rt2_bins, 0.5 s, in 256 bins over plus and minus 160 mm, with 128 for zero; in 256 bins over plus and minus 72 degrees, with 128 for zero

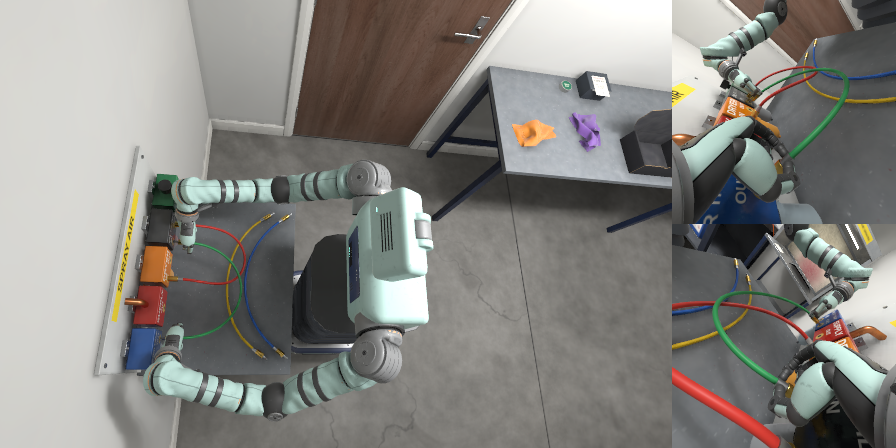R 549 -104 130, 13 5 -99, 1 100 5, 1, tips 14 28 91, 16 45 92, 6 38 53. L 551 174 136, 13 -5 -99, 0 100 -5, 2, tips 14 -28 91, 16 -46 92, 6 -38 52. Base. Camera 335 251 1391, -18 -33 -93, -98 1 19

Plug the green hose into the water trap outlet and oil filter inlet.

0 128 130 140 128 128 128 255 128 128 128 128 128 128 128 128 128 131 130 135 128 128 128 255 128 128 128 128 128 128 128 128 128 128 128 128
